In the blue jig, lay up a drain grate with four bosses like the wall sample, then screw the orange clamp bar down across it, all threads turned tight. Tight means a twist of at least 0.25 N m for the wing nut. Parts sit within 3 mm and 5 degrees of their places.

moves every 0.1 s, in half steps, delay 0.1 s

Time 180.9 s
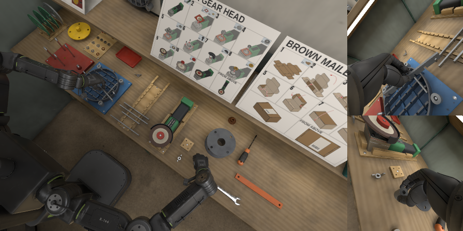C570 R532734275500600500499500600017t513523604i520551605m505553605r491536547l482535542e474688210 L406719369500600500427500432000t513466604i521455606m505455605r492464547l482465543e314665368

L361474546500518500500
L361474546500518500500
L361474546500518502500
R496498499 L361474546500518502500
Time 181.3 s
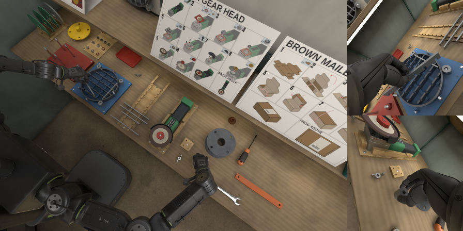C570 R532734275500600500499500600017t513523604i520551605m505553605r491536547l482535542e474688210 L384715377501600500420501440000t513466603i521455606m505455605r492464547l482465543e289670365

L361474546500518502500
L361474546500518500500
L361474546500518500500
L365474545500516500500t506466478i493523487m498519488
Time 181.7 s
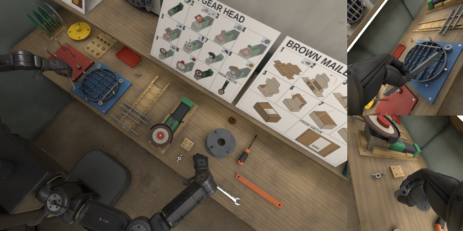C570 R532734275500600500499500600017t513523604i520551605m505553605r491536547l482535542e474688210 L363711384500600500415500448000t513466603i521455606m506455605r492464547l482465543e269678357

L380478540500514502500
L402482532500512502500
L435488520
L463492511
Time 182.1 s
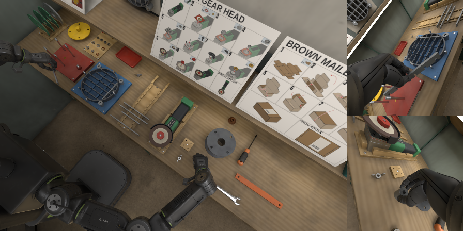C570 R532734275500600500499500600017t513523604i520551605m505553605r491536547l482535542e474688210 L344708390500600500411500455000t513466604i521455606m505455605r492464547l482465543e259685348

L483496505500502500500
hold
hold
hold
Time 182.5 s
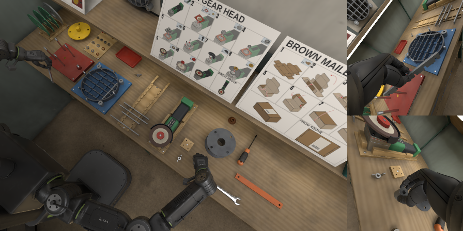C570 R532734275500600500499500600017t513523604i520551605m505553605r491536547l482535542e474688210 L339707392500600500410500457000t513466604i521455606m505455605r492464547l482465543e257686346

B500501500
B499510501
B496523501
B495534502
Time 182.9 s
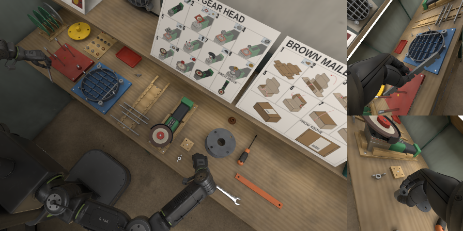C570 R531735276500600500499500600017t513523604i520551605m505553605r491536547l482535542e473688211 L338706393500600500410500457000t513466604i521455606m505455605r492464547l482465543e256686347

B495533502
L494500501 B497521502
hold
hold
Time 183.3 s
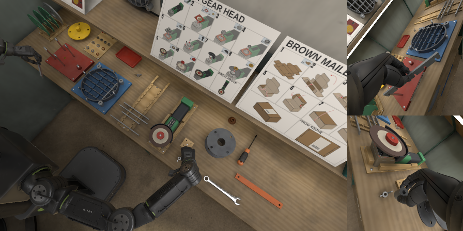C570 R517732283501600499498501600017t513523604i520551605m505553605r491536547l482535542e462688217 L323708399501600499410501456000t513466604i521455606m505455605r492464547l482465543e244686352

R512508492502502502500
hold
hold
Lt505466478i493524486
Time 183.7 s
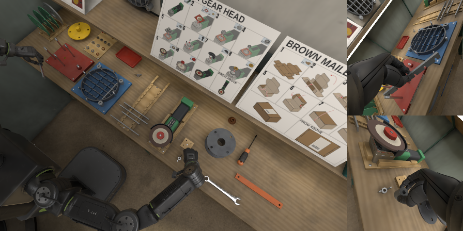C570 R520734282500600500499500600017t513523604i520551605m505553605r491536547l482535542e462688217 L327707398500600500410500456000t513466604i521455606m505455605r492464547l482465543e245686352

hold
hold
R482474509
R461448523500498500500
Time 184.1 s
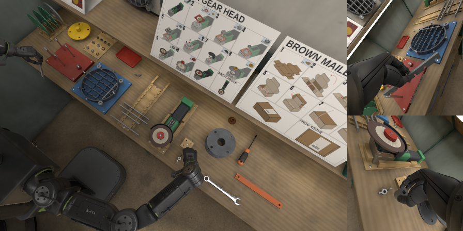C570 R520734282500600500499500600017t513523604i520551605m505553605r491536547l482535542e462688217 L326707398500600500410500456000t513466603i520456606m505455605r492464547l482465543e244686352

R438418537
R421404548500496500500
R408406555
R396420563500496500500
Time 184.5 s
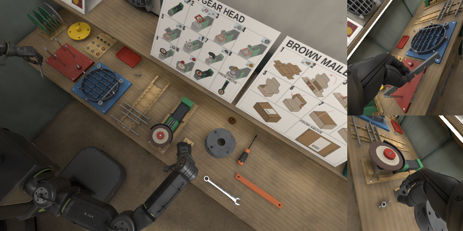C570 R511722288500600500498500600017t513523604i520551605m505553605r491536547l482535542e461686214 L326707398500600500410500456000t513466603i520456606m505455605r492464547l482465543e244686352

R386444572500496502500
R377466576502494502500t502523492
R373484579
R371494579502494502500
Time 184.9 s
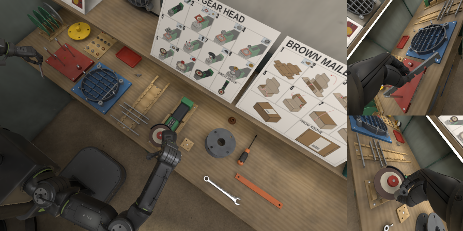C570 R493713299500600499496501600017t513523604i520551605m505553605r491536547l482535542e461685213 L326707398500600500410500456000t513466603i520456606m505455605r492464547l482465543e244686352

R371502579500494502500e509486528
R370508581500494502500e512478541
R370512581
R371518579502494502500
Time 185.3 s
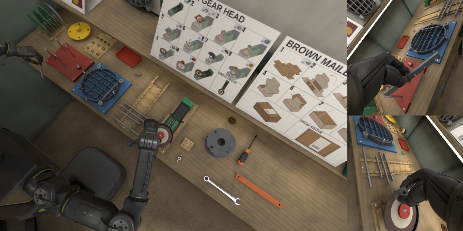C570 R473714312500600499493501600017t512523604i520551605m505553605r491536547l482535542e462683217 L326707398500600500410500456000t513466603i520456606m505455605r492464547l482465543e244686352

R371520579
R371522579502494502500
R371520579502494502500
R371522579500494502500e509474602
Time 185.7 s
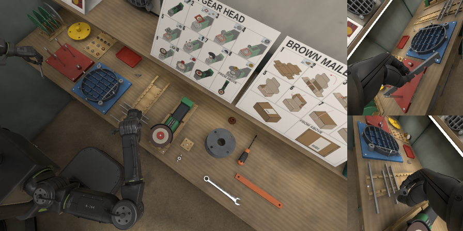C570 R455716323500600499491501600016t512523604i520550605m505554605r491536547l482535542e464680227 L326707398500600500410500456000t513466603i520456606m505455605r492464547l482465543e244686352

R371522579e503470613
R373522579500494502500
R373520579
R373520579502494502500
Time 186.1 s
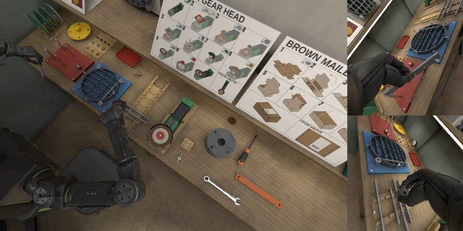C570 R433720338499600498487502599016t512523604i520550605m505554605r491536547l482535542e465676243 L326707398500600500410500456000t513466603i520456606m505455605r492464547l482465543e244686352

R370520581e472484633
R370522581502494502500e462486635
R373522579e452488633
R373522579502494502500e442496631
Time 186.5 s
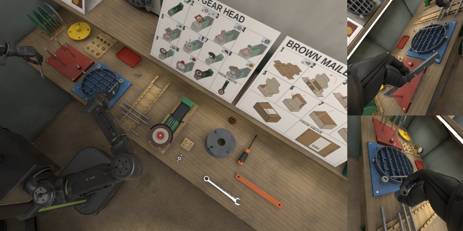C570 R413724351498600498485501599016t512523604i520550605m505554605r491536547l482535542e462673264 L326707398500600500410500456000t513466603i520456606m505455605r492464547l482465543e244686352

R373522579e432502629
R373522579502494502500e423506626
R373520579
R373520579502494500500
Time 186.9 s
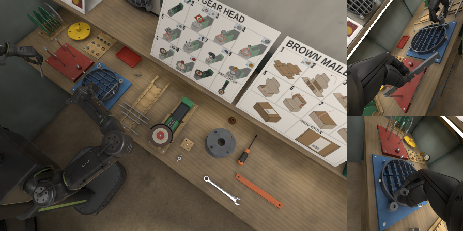C570 R393727363498600498482501598016t512523604i520550605m505554605r491536547l482535542e452672284 L326707398500600500410500456000t513466603i520456606m505455605r492464547l482465543e244686352

R373520577t502522492i498490497m500488495
R377520576502496500500e394518596
R391518567500496502500
R410514556
